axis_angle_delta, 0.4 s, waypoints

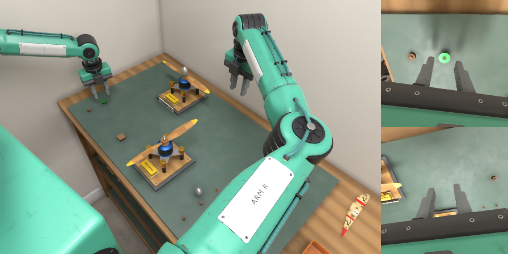R 742 -28 216, 0 -1 -100, -19 -98 1, 33. L 543 469 63, 0 0 -100, 94 -35 0, 37. Base. Camera 109 -305 769, 54 40 -74, 61 -79 1

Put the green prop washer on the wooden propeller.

right position: 0.0 0.0 0.0; rotation: 0.62 -0.77 0.16 0.1
left position: -0.1 -0.2 -3.1
base: 0.0 0.0 0.0
